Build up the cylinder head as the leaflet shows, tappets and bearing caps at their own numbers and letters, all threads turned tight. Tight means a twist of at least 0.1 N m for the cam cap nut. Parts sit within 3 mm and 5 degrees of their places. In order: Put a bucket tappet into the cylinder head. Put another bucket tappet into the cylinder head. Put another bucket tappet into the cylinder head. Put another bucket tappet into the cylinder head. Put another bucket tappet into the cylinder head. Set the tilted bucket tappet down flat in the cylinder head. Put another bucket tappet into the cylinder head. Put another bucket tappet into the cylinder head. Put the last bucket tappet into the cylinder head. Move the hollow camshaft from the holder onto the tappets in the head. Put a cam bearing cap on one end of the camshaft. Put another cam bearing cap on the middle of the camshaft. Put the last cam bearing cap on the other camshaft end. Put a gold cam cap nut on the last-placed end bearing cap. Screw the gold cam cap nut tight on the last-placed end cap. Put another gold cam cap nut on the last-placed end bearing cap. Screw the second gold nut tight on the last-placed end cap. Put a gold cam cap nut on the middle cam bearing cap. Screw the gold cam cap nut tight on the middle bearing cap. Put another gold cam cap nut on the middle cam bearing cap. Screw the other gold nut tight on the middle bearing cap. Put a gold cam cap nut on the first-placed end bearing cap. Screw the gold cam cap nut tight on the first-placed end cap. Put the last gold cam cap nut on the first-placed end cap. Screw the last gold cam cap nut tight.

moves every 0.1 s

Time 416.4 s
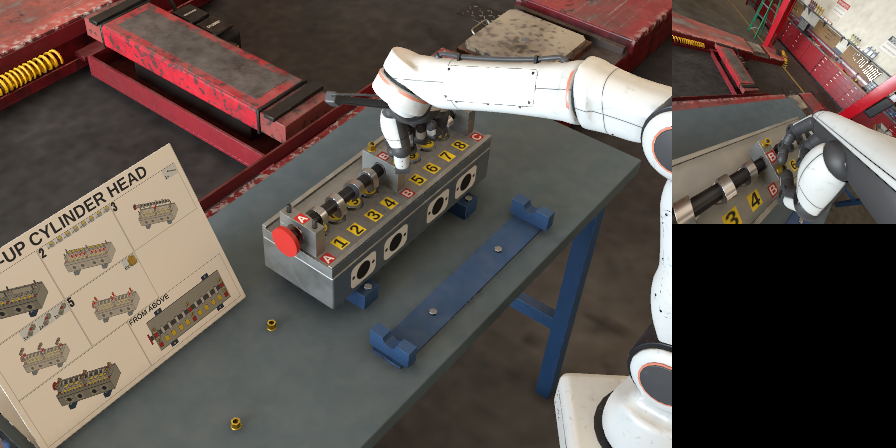C542 R532743557500600501520499598000t517552655i533576656m509563598r486559587l469557579e607654458

Rt509505497i495496497
Rt508505497i495496497
Rt508506497
Rt507506497
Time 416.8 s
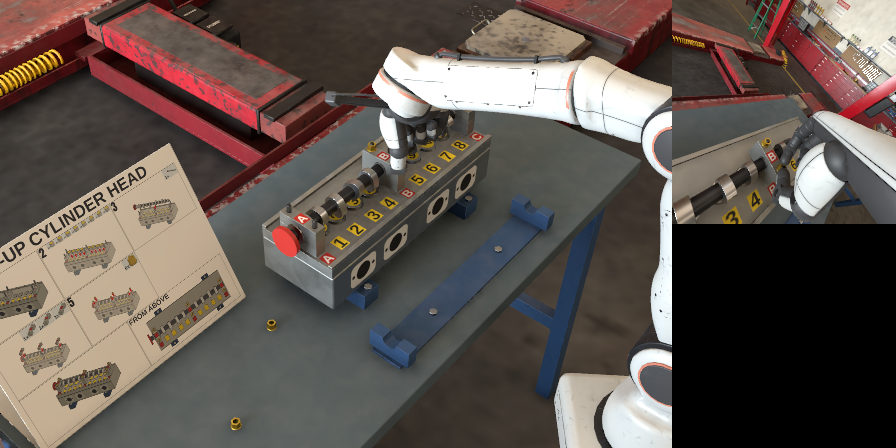C542 R532743557500600501520499598000t523550655i527578657m509563598r486559587l469557579e607654458

Rt503499500i499501500
Rt502496500i499504500
Rt501494500i499506500
Rt498496500i501504500
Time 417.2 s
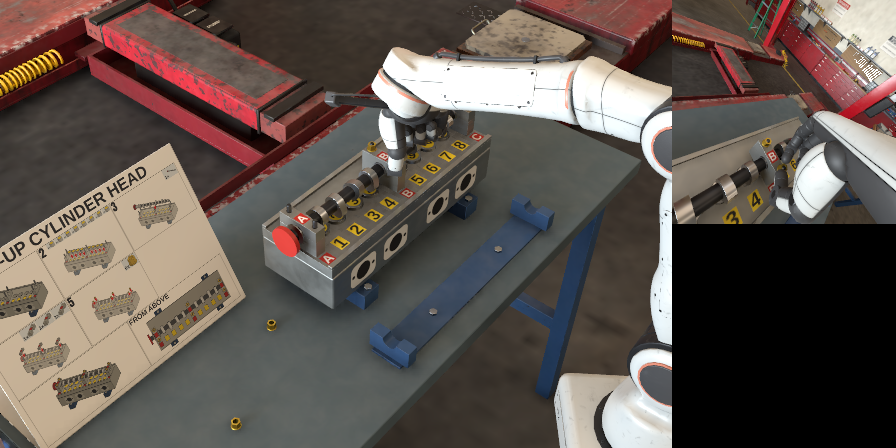C542 R532743557500600500520500598007t526545655i526583656m509563598r486559587l469557579e606654458

Rt492499500i506501500
Rt488503500i511497500
Rt488506500i511494500
Rt493507500i505494499
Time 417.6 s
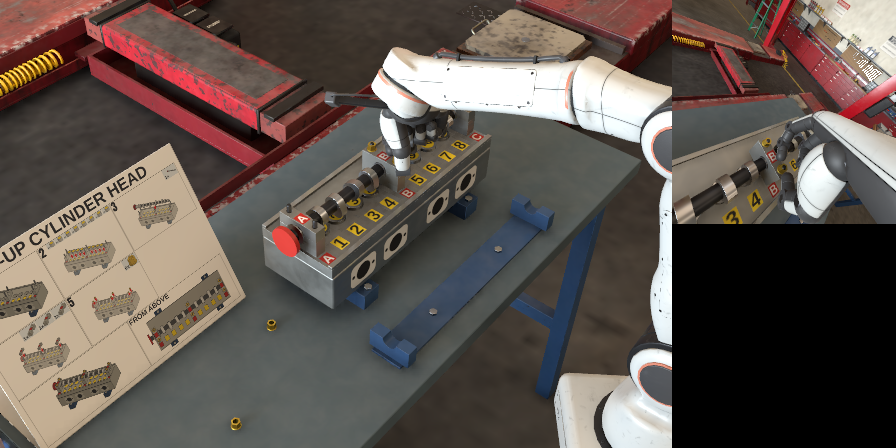C542 R532743557500600500520499598003t513548655i537581657m509563598r486559587l469557579e606654458

Rt500507499i499493498
Rt505508498i495492497
Rt506508498i495492497
Rt506504499i497496498
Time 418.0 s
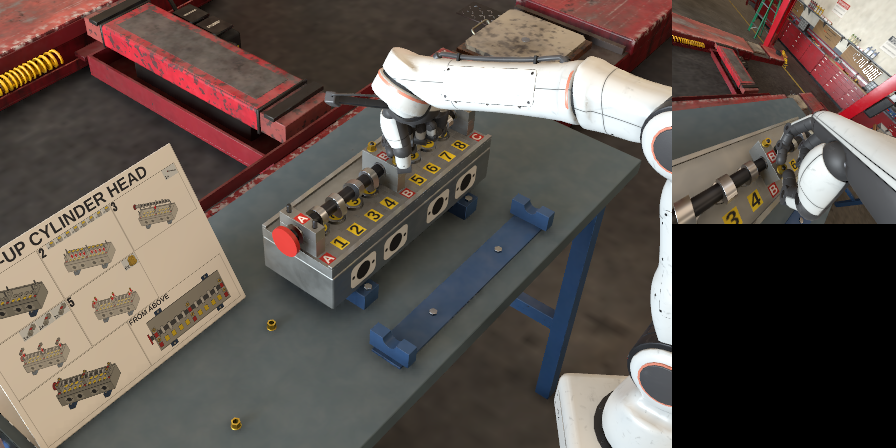C542 R532743557500600501520499598000t513554655i535574656m509563598r486559587l469557579e606654458

Rt507504499i497496498
Rt508504498i496496497
Rt509504497i496497497
Rt509504497i495496497
